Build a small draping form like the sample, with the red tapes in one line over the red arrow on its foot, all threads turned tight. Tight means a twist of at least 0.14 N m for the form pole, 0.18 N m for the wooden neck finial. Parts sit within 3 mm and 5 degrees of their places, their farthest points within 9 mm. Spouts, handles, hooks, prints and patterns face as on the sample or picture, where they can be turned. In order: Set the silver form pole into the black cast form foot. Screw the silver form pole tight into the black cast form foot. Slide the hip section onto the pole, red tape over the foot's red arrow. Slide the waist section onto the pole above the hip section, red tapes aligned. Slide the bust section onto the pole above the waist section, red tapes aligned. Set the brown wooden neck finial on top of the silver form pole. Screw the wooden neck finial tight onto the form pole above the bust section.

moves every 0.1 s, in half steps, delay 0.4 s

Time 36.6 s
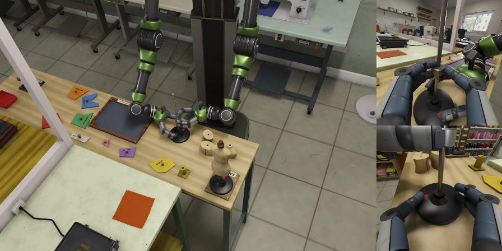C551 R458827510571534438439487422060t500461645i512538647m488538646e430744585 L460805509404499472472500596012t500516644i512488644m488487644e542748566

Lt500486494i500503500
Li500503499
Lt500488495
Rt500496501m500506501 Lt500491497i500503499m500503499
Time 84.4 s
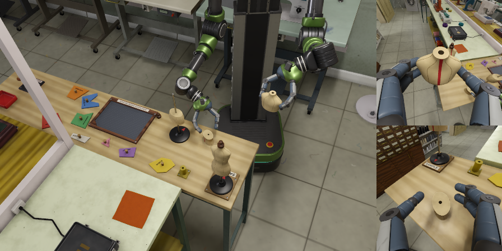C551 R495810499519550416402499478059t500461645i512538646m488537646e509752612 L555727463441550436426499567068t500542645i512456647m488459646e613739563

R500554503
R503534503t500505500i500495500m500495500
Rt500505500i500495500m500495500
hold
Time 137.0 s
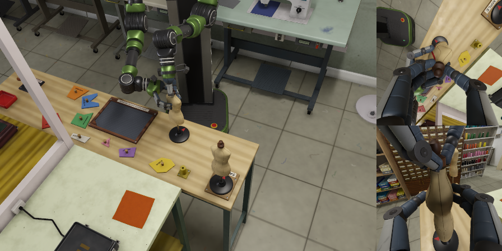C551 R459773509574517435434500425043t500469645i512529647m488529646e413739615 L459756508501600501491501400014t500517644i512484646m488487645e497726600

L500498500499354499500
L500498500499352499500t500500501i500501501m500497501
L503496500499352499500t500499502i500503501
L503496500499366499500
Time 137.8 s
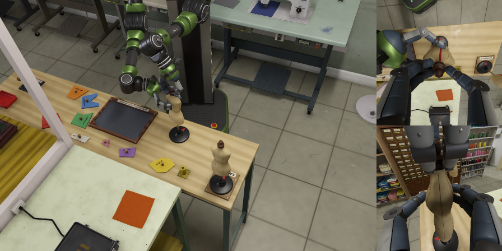C551 R459773509574517435434500425043t500469645i512529647m488529646e413739615 L459756508499600501591501459023t500521645i512482646m488481646e486706588

L504496504499646499500t500486495i500513496m500508498
L503494503497648500500t500484494i500515495m500509497
L504494502497648500500t500482492i500517493m500512496
L504496502496642501500t500485494i500514495m500510497
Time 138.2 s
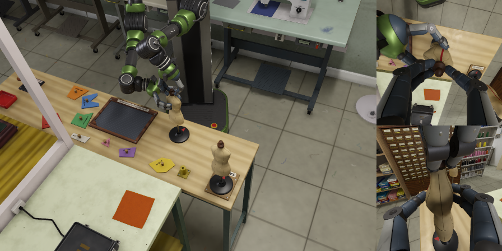C551 R459773509574517435434500425043t500469645i512529646m488529646e413739615 L459756508499600501585501448015t500517644i512484646m488486644e488713592

L504494502496602501500t500495498i500504498m500503499
L506494500496550501500t500501500i500499500m500499500
L504496502499478501500t500502500i500497500m500497500
L504496502499418501500t500503500i500497500m500496500
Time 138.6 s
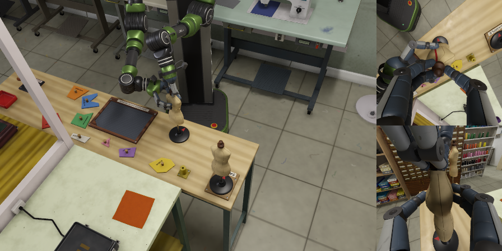C551 R459773509574517435434500424043t500469645i512529646m488529646e413739615 L459756508501600502520502402014t500517644i512485646m488487645e495724599

L501498501499378501500i500497500
L500496500497360500500
L500498500499354499500
L500496500499352499500t500499501i500503500m500501501
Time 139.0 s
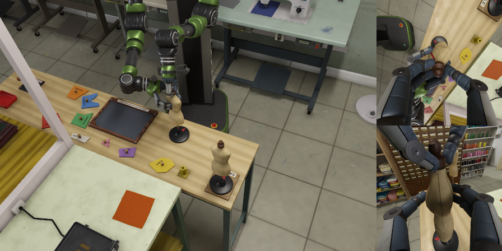C551 R459773509574517435434500425043t500469645i512529646m488529646e413739615 L460756508501600501498501400019t500520644i512483646m488484645e496725599

L501496499499352499500t500498501m500502501
L503496500497366497500
L504496502497442497500t500499501i500503501m500502501
L504496504499532499500t500489496i500508498m500507498
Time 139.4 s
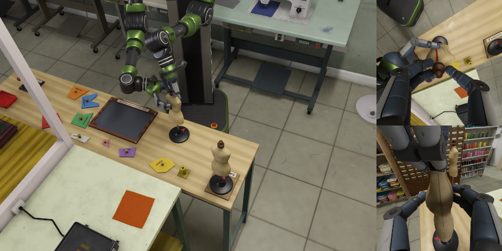C551 R459773509574517435434500425043t500469645i512529646m488529646e413739615 L459756508499600501567501426023t500521644i512481646m488482645e489715593

L504498504500602500500t500478489i500517493m500516493
L504496504500634500500t500482492i500514494m500512495
L504496504499646499500t500488496i500511496m500506498
L504496504497648500500t500488496i500513495m500506498
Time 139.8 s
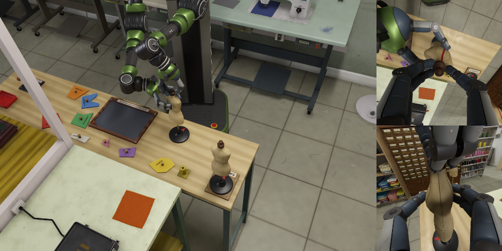C551 R459773509574517435434500425043t500469645i512529646m488529646e413739615 L459756507500600500597500476020t500520646i512483647m488484647e486705588

L506496503497650500500t500486494i500515494m500508497
L504496502497642500500t500488496i500511496m500507498
L506496500496604501500t500496499i500504499m500502499
Lt500501500i500499500m500499500
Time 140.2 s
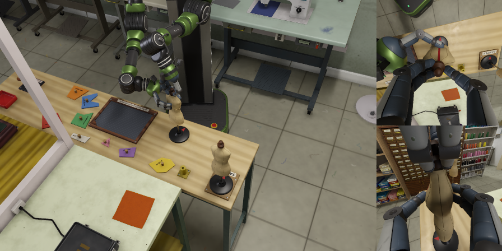C551 R459773509574517435434500425042t500469645i512529646m488529646e413739615 L459756508500600502558501419015t500517644i512484646m488487645e492720596

Lt500502500i500497500m500498500
Lt500503500i500496500m500497500
Lt500503500i500496500m500497500
Li500497500
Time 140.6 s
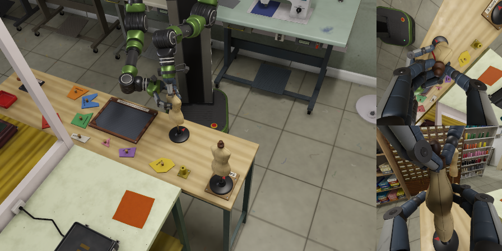C551 R459773509574517435434500425042t500469645i512529646m488529646e413739615 L459756508501600501491501400016t500518645i512484647m488487645e498726600

Lt500500499m500499499
L501498501t500499500
hold
L501498501500494500500
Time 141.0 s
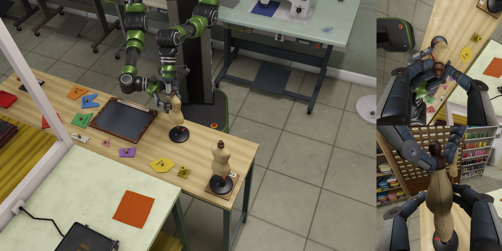C551 R459773509574517435434500425042t500469645i512529646m488529646e413739615 L459756508500600500486500401023t500521645i512480646m488482646e498726600

R501500504500502500500 L500498503500454500500
L500498503500410500500m500501500
R501500504500504500500 L500498503500376500500
L499498501499360499500t500501500i500498500m500499500
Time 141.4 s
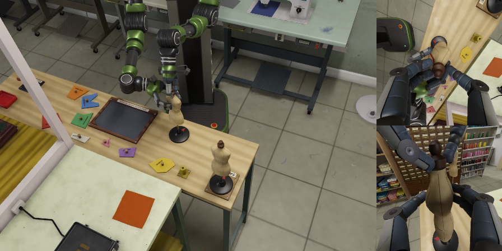C551 R459773509574517435434500425042t500469645i512529646m488529646e413739615 L460756508500600500486500401024t500521645i512479646m488481645e498726600

R501500504500504500500 L500498500499354499500
R503500503500504500500 L500498500499352499500t500497500i500504500m500501501
L501496499499352499500
R503500503500504500500 L503496500499366496500t500497501m500502501
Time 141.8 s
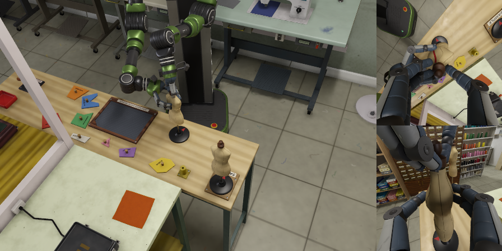C551 R459773509573517434433500426042t500469645i512529646m488529646e413740616 L460756508500600501542501409024t500521645i512479646m488482645e493721597

L504494502499444496500t500501500i500501500m500500501
L504496504499532499500t500493497i500505498m500504498
R501500504 L503498506500602500500t500484493i500511496m500511496
L504498504500634500500
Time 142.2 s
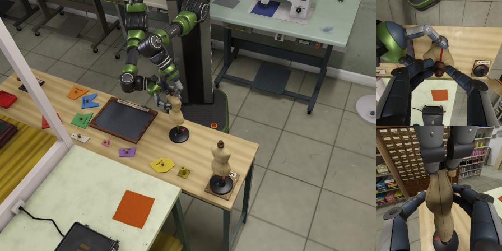C551 R459773509572517433432501427042t500469645i512529646m488529646e413741617 L459756508499600501595501468021t500520645i512482646m488482646e486706588

L504496504499644499500t500483493i500513495m500510496
L504496502497648500500t500482492i500516494m500511496
L504496502497650500500t500480491i500518493m500513495
L504496502496642501500t500484493i500515494m500510496
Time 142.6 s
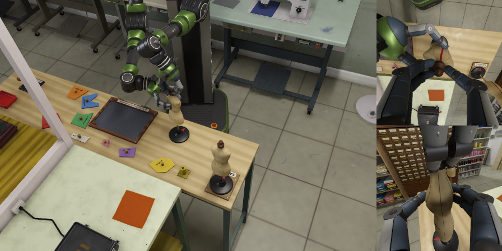C551 R459773509572517432431501427042t500469645i512529646m488529646e413741618 L459756508500600502580501440015t500517644i512483646m488486645e488713592

L506494500496604501500t500495498i500505498m500503499
L506494500496550501500t500501500i500499500m500498500
L506496500497478500500t500502500i500498500m500497500
L504496502499418501500t500503500i500497500m500496500
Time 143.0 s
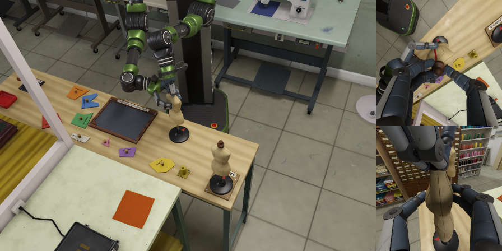C551 R459773509572517432431500427042t500469645i512528646m488528646e413741618 L459756508501600502511502401014t500516644i512483646m488488644e495724599

L503498500500378500500
L500496500499360501500
L501496499499354499500
L500496500497352497500t500499502i500503501m500500502
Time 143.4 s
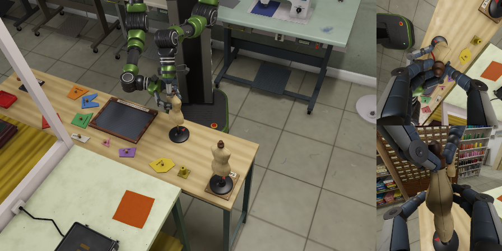C551 R459773509572517432431500427042t500469645i512529646m488529646e413741618 L459756508501600501505501400020t500520644i512481646m488483645e496725599

L501496501497352497500m500501502
L503496500497366497500t500498501i500504500
L504496502499442499500t500499500i500501500m500499500
L506496503499532499500t500488495i500509497m500508497
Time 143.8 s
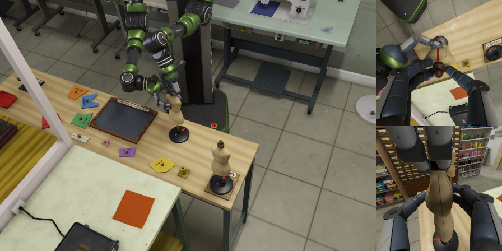C551 R459773509572517432431500427042t500469645i512529646m488529646e413741618 L459756508499600502575502434022t500520644i512480646m488482645e489715593

L504498504500602500500t500478489i500517493m500516493
L504498504500634500500t500476488i500520491m500518492
L504496504499646499500i500520491m500514494
L506494503497650500500t500480491i500520492m500512495
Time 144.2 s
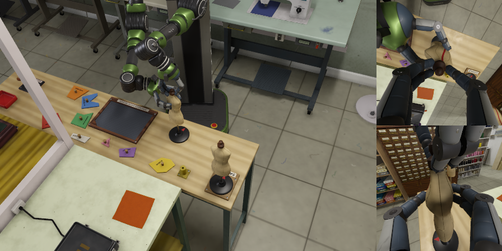C551 R459773509572517432431501427042t500469645i512529646m488529646e413741618 L459756507500600501596501471019t500519645i512482647m488483646e486705588

L506494503497650500500
L506494500496642501500t500485494i500515494m500508497
L506494500496604501500t500495498i500505498m500503499
L507494499496550501500t500501500i500499500m500499500
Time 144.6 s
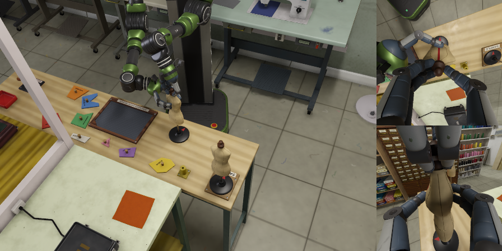C551 R459773510572517432431500427042t500469645i512528646m488528646e413741618 L459756508500600502549502413013t500516644i512483646m488489644e492720596

L506494500496478501500t500502500i500498500m500498500
L506496500497418500500t500503500i500497500m500497500
L503496500497378500500i500497500
L500496500499360499500m500500499
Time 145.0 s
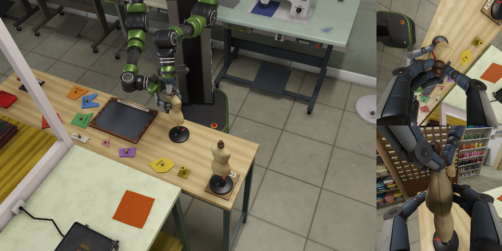C551 R459773509572517432431500427042t500469645i512528646m488528646e413741618 L459756508501600501490501401016t500517644i512482646m488487645e497726599

L500496500499354499500
L500496500499352499500t500499501i500504500m500497501
L501496499497352497500t500498501
L503496500497366497500t500502501m500496502
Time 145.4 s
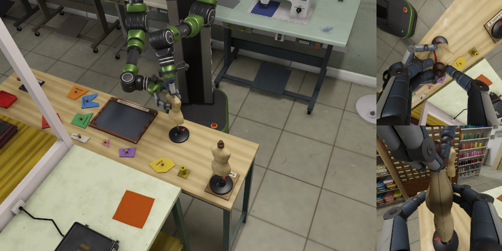C551 R459773509572517432431500427042t500469645i512529646m488529646e413741618 L459756508500600501542501409022t500520644i512479646m488483645e493721597

L504496502497444497500t500496499i500503499m500502500
L506496503499532499500t500483493i500512495m500513496
L504498504500602500500t500472486i500521491m500522491
L504496504500634500500t500480491i500517493m500515494
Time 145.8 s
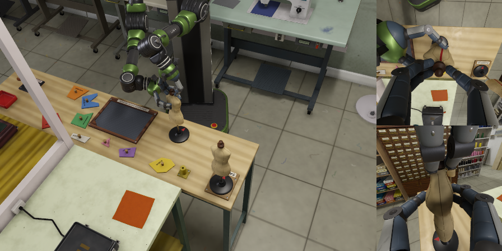C551 R459773509572517432431500427042t500469645i512529646m488529646e413741618 L459756508499600501595501468022t500520645i512482646m488480646e486706588

L503496503497644500500t500483493i500517494m500511496
L504494502497648500500t500481492i500519493m500513496
L504494502497650500500t500478489i500521491m500515494
L504494502497642500500t500482492i500516494m500512495
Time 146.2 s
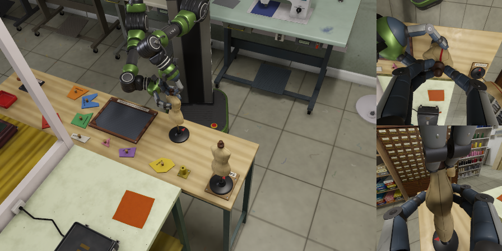C551 R459773509572517432431501427042t500469645i512529646m488529646e413741618 L459756508500600502580501440013t500516643i512484645m488487644e488713592

L504494502496602501500t500494498i500505498m500504498
L504494499496550501500t500501500i500499500m500499500
L503494500497478503500t500502500i500497500m500497500
L504496502499418501500t500503500i500497500m500497500
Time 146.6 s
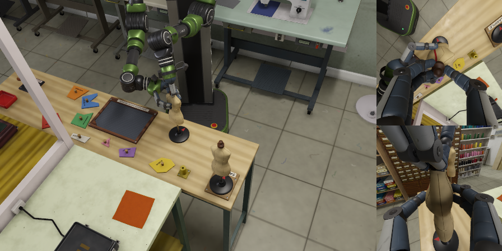C551 R459773509572517432431500427042t500469645i512528646m488528646e413741618 L459756508501600502511502401013t500516644i512485646m488487645e495724599

L503496503500376500500
L501498501500360500500
L500498500499354499500t500500499m500500499
L500498500499352499500t500499501i500503500m500497501
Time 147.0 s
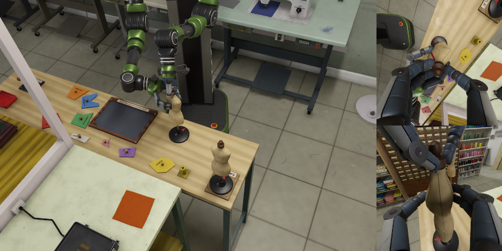C551 R459773509572517432431500427042t500469645i512529646m488529646e413741618 L459756508501600501505501400020t500519644i512482646m488483645e496725599

L501496499497352497500t500498501
L503496500497366497500i500504501m500497502
L504494502497444497500t500501501i500499501
L506496503499532499500t500489495i500508497m500509497
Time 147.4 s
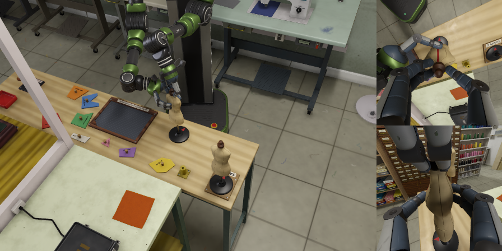C551 R459773509572517432431500427042t500469645i512529646m488529646e413741618 L459756508499600502575502434022t500520644i512481646m488482645e489715593

L504498504500602500500t500477489i500517492m500519493
L504496504500634500500t500481491i500515493m500515494
L504496504499644499500t500487495i500513495m500507498
L503494503497648500500t500485494i500516494m500507498
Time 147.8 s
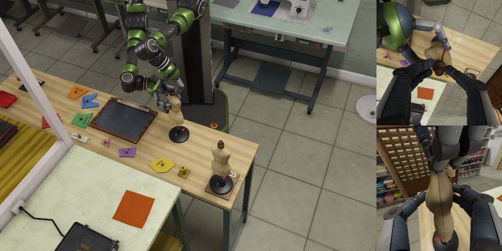C551 R459773509572517432431501427042t500469645i512529646m488528646e413741618 L459756508500600501596500471021t500520645i512483647m488480646e486705588

L504494502497650500500t500482493i500518493m500510497
L504494502496642501500t500485494i500515495m500509497
L506494500496604501500t500495499i500505499m500503499
Lt500501500i500499500m500499500
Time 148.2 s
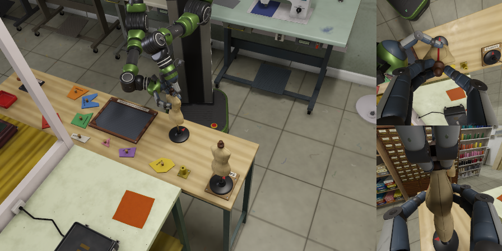C551 R459773509572517432431500427042t500469645i512528646m488528646e413741618 L459756508500600502549502413015t500517643i512484646m488487645e492720596

Lt500502500i500497500m500498500
Lt500503499i500497499m500497499
hold
Lm500500499
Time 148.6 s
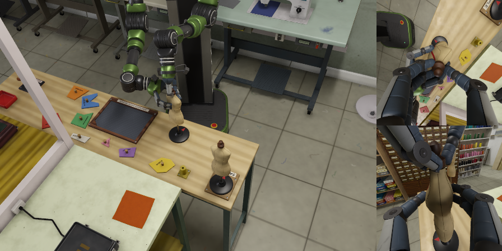C551 R459773509572517432431500427042t500469645i512529646m488529646e413741618 L459756508501600500489501401016t500518644i512483647m488486645e497726600

Li500499500
Lt500499500
hold
L501500501500492500500m500502499
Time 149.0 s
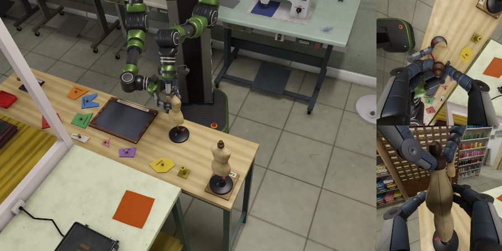C551 R459773509572517432431500427042t500469645i512529646m488529646e413741618 L459756508501600500486500401022t500520643i512480646m488482645e498726600

L501500501500454500500
L501502504500410500500m500503499
L500502503500376500500
L499500501499360499500m500503500
Rt500533488i500471488 L500498500499354499500
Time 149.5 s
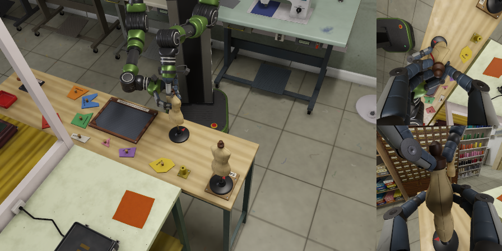C551 R459773509572517432431500427042t500469645i512529646m488529646e413741618 L459756508501600500488500401022t500520643i512480646m488482645e497726600

L500496500499352499500t500504502i500502501m500496502
L503496500497352497500i500503501m500495502
L503496500497366497500t500504502
L504496502497444497500t500501501i500499500m500499501
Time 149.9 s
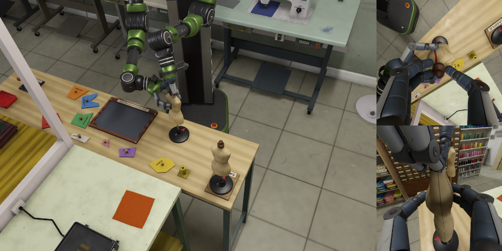C551 R459773509572517432431500428042t500469645i512529646m488529646e413741618 L459757508500600502551502414021t500520643i512480646m488483645e491718595

L506496503499532499500t500487496i500508497m500511497
L504498504500602500500t500474488i500518492m500521492
L504496504500634500500t500467482i500526488m500527488
L504496504499644499500t500475487i500523490m500517493
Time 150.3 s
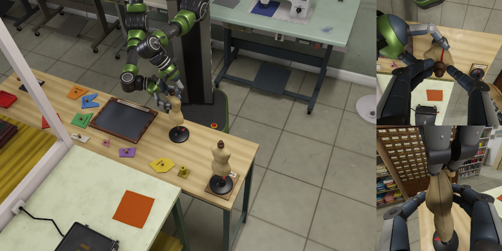C551 R459773509572517432431501427042t500469645i512528646m488528646e413741618 L459757508500600501597501475026t500524645i512482647m488479646e485703587

L506494503497648500500t500474487i500526488m500514494
L506494503497650500500t500475487m500512495
L507494502496642501500t500481491i500520491m500509496
L506494500496604501500t500494498i500507498m500503499
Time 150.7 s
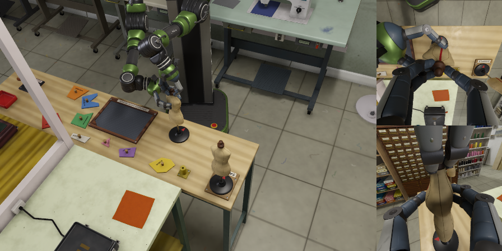C551 R459773509572517432431501427042t500469645i512528646m488528646e413741618 L459757508499600502573501432012t500516642i512483646m488491643e490717594

L507494499496550501500t500501500i500499500m500499500
L504496499497478500500t500502500i500498500m500498500
L506496500499418501500t500502500i500498500m500498500
L503496500500378500500
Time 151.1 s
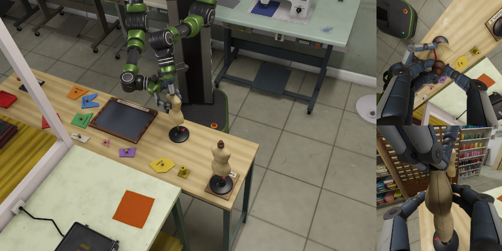C551 R459773509572517432431500427042t500468645i512528646m488528646e413741618 L459757508501600502502502400011t500516643i512483646m488491643e497725599

L503496500497360500500i500499500
L501496499499352499500t500500499m500501499
L503496500497352497500t500505502i500503501m500496502
L503496500497352497500
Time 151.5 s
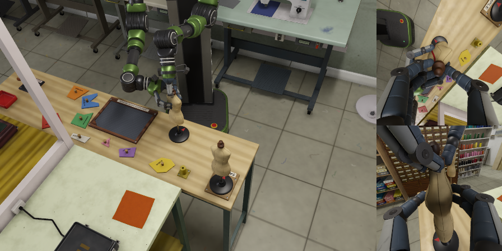C551 R459773509572517432431500427042t500468645i512528646m488528646e413741618 L459757508500600501514501401018t500519643i512481646m488487644e495723598

L504496502497366497500i500504500m500496502
L504496502499444499500t500495499i500504498m500503499
L506496503499532499500t500480493i500513494m500514495
L506498503500602500500t500469485i500522489m500524490
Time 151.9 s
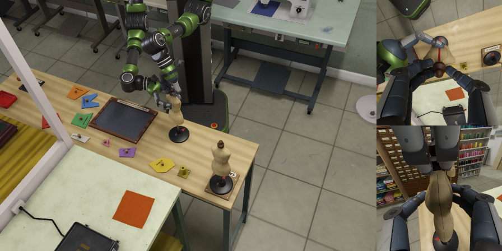C551 R459773509572517432431501428042t500468645i512528646m488528646e413741618 L459757508499600501581501442022t500522644i512481646m488484645e487711591

L506496503500634500500i500522490
L506494503499644499500t500480491i500519493m500514495
L506494503497648500500
L504494502497648500500t500478490i500521491m500516493
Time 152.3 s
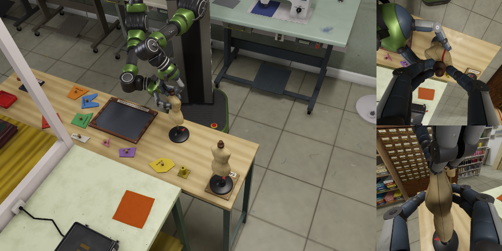C551 R459773509572517432431501427042t500468645i512528646m488528646e413741618 L459757508500600501593501464015t500518644i512485645m488488644e487709590

L506494500496642501500t500482492i500517493m500513494
L506494500496602501500t500494498i500506498m500505498
L507494499496550501500t500501500i500499500m500499500
L506496500497478500500t500502500i500498500m500497500
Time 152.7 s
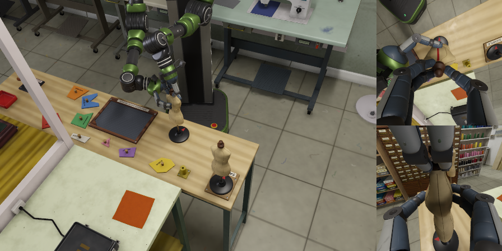C551 R459773509572517432431500427042t500468645i512528646m488528646e413741618 L459757508500600502540502408013t500517643i512485646m488488645e494722598

L503496500499418501500t500502500i500497500m500497500
L501498501500376500500
L500496500497358500500
L500498500499354499500t500501499
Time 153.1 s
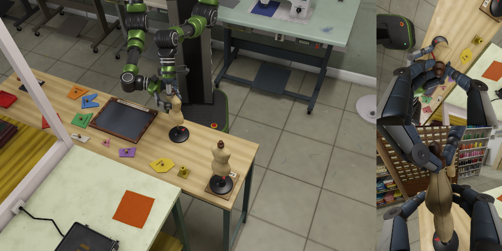C551 R459773509572517432431500427042t500468645i512528646m488528646e413741618 L459757508501600501490501401016t500519644i512484646m488487645e497726600

L500496500497352497500t500500502i500503501m500498501
L503496500497352497500t500499502
L503496500497366497500t500499502m500497501
L504496502499444499500
